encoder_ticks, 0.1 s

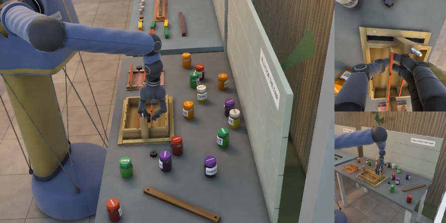R joints 111 46 -127 110 -66 14 -46, 675 -306 93, -13 6 -99, -95 -27 11, 0, tips 0 -10 176, 15 12 177, -15 12 178. Torso joints 694. Base. Camera 1214 -1734 1185, -25 78 -58, 96 27 -6
3305,2576,607,3299,1294,2209,1530,0,0,-10,176,15,12,177,-15,12,178,694,0,0,2048

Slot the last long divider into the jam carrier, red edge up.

3303,2575,608,3301,1294,2204,1539,0,0,6,168,15,-2,172,-15,-4,170,694,0,0,2048
